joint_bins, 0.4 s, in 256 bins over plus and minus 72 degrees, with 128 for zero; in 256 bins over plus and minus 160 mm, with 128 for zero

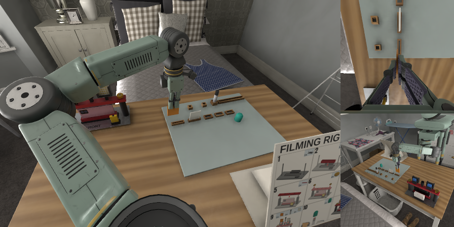R joints -42 106 78 108 71 96 19, 667 -118 134, 0 -1 -100, -100 -5 0, 3. Torso joints 600. Base. Head -12 46. Camera 235 -17 531, 68 -14 -72, -20 -98 0

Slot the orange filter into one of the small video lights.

114 131 119 118 124 139 147 0 128 128 128 128 128 128
